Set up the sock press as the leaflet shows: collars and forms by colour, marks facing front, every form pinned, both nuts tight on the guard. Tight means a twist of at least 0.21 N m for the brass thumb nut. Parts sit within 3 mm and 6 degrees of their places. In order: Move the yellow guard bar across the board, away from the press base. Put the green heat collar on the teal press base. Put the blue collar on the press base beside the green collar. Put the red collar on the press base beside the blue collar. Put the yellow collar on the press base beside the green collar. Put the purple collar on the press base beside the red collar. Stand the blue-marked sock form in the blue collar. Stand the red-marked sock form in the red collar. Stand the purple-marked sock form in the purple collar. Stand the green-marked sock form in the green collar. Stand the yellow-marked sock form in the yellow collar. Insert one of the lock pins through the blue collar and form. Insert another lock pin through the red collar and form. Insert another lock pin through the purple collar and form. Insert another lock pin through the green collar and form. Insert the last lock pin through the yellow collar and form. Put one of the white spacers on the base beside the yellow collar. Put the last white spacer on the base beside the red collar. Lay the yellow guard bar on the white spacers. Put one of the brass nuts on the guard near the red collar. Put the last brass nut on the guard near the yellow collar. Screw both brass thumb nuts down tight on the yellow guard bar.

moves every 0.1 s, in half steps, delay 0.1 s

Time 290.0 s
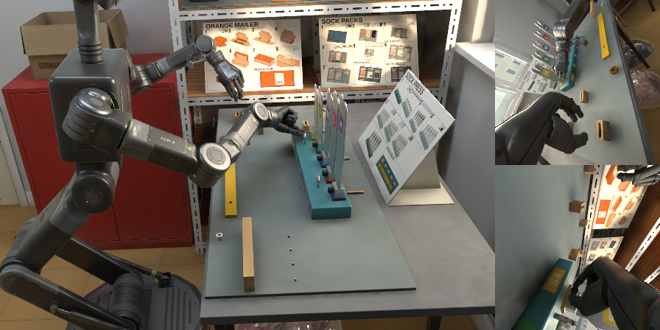C529 R543681638585552503497500600003t515533624i516559625m507544565r491541557l479538554e472658542 L486671702530595510447508585027t515474625i524432625m506432626r490460566l479461560e391655713

hold
R501498499
hold
hold
hold
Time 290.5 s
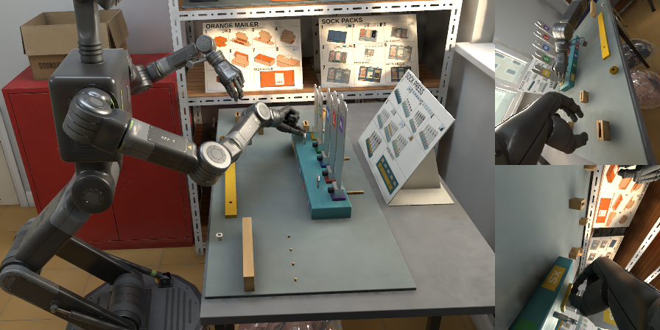C529 R544681638585552503497500600003t515533624i516559625m507544565r491541557l479538554e472657542 L486671702530595510447508585027t515474625i524432625m506432626r490460566l479461560e391655713

R501500499
R506500497e507486502
R516500499e513478504
R523498497e515472507
R527498499e514472512
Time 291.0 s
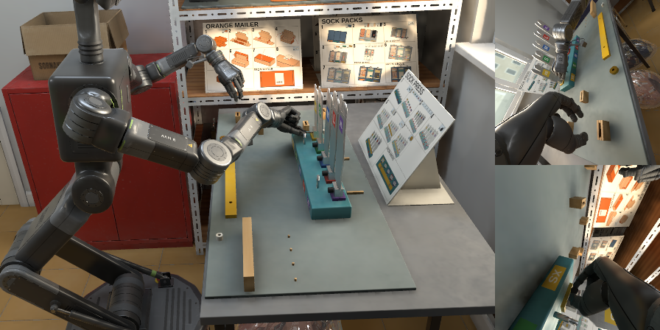C529 R545682638585552503497500600003t515533624i516559625m507544565r491541557l479538554e473655542 L486671702530595510447508585027t515474625i524432625m506432626r490460566l479461560e391655713

R525496500e511470511
R520496500e510474510
R510498499e507482507
R503498497
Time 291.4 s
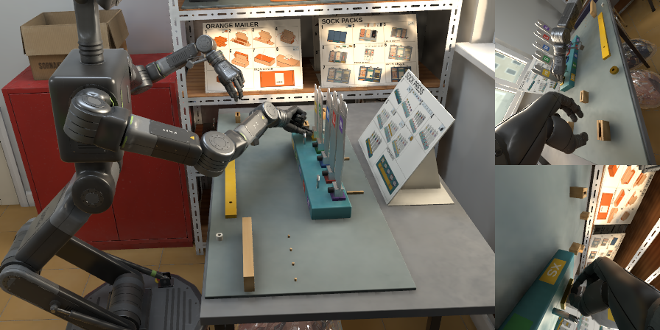C529 R550682639585552503497500600003t515533624i516559625m507544565r491541557l479538554e476650544 L486671702530595510447508585027t515474625i524432625m506432626r490460566l479461560e391655713

hold
hold
Li500499500
Lt499504501i499494502m500503497
Lt499515502i497482503m499516486
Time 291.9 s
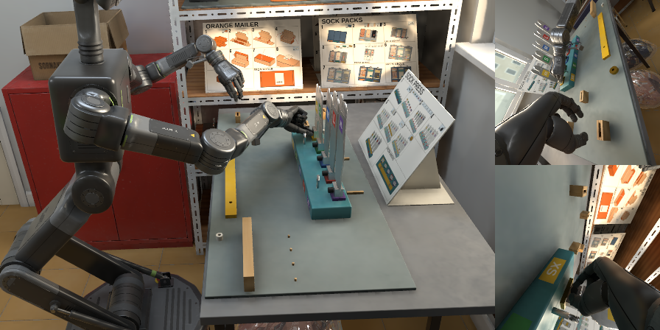C529 R551682639585552503497500600003t516533624i516559625m507544565r491541557l479538554e476649544 L486671702530595510447508585027t515474625i524432625m506432626r490460566l479461560e391655713

Lt500528501i495472501m499522470
Lt500532498i492470497m500519459
Lt501523496m501508466
Li496491497m501503483
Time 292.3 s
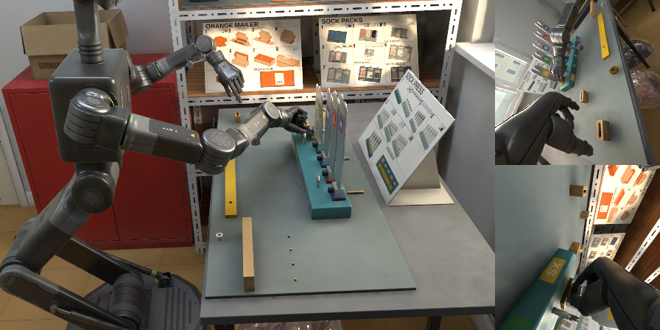C529 R551682639585552503497500600003t516533624i516559625m507544565r491541557l479538554e476649544 L486671702530595510447508585056t515501626i519403627m505455595r490460566l479461560e391655713

Lm501501494
Lm500500496
Lm500499497
Rt500507498i501493498l500499500 Lt500493501i500503501
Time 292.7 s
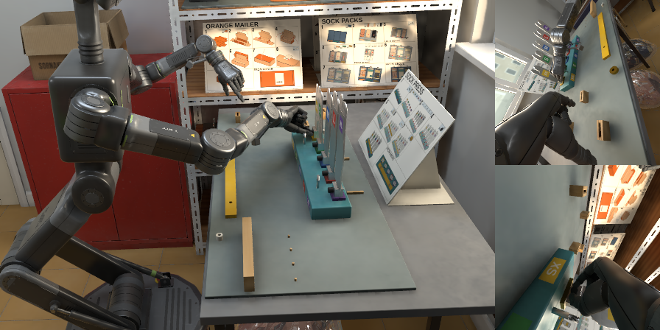C529 R551682639585552503497500600003t516533624i516559625m507544565r491541557l479538554e476649544 L486671702530595510447508585071t515512623i515395624m506457576r490460566l479461560e391655713

Rt500502499i500498499l499500500 Lt500487502i500508502
Rt500499500i500501500l500501500e504492501 Lt500484501i500511501
Rt500499500i500501500l501501500 Lt500487500i500512500
Rt500498500i500502500l501500500 Lt500490500i500511500
